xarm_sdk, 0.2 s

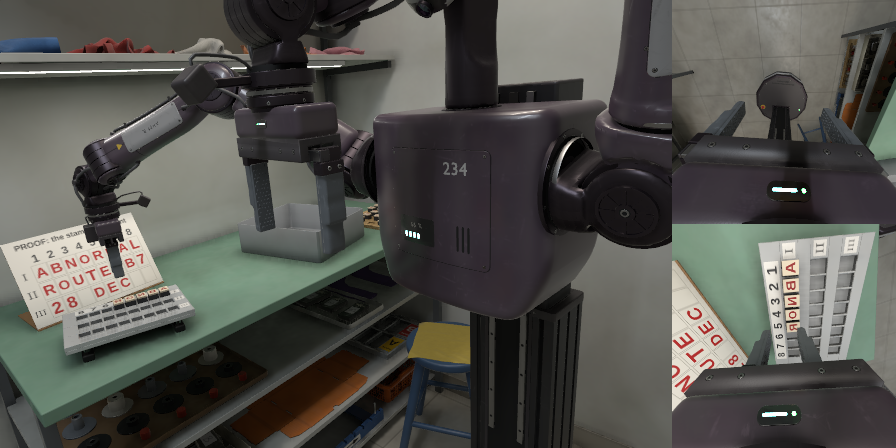R 409 -694 132, -1 2 -100, 13 99 2, 38. L 375 7 344, 0 0 -100, 0 -100 0, 110. Base. Camera 616 375 469, -60 -75 -27, -76 64 -8
right.set_servo_cartesian([409.3, -693.9, 131.7, 178.8, -0.5, 172.4])
right.set_gripper_position(290)
left.set_servo_cartesian([375.1, 7.3, 343.6, -179.9, 0.1, 0.0])
left.set_gripper_position(850)
base.move(0.0, 0.0, 0.0)

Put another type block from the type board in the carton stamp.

right.set_servo_cartesian([398.7, -704.4, 138.8, 178.8, -0.6, 172.7])
left.set_servo_cartesian([375.2, 7.3, 343.5, -180.0, 0.2, 0.0])
base.move(-0.1, 0.1, 0.0)
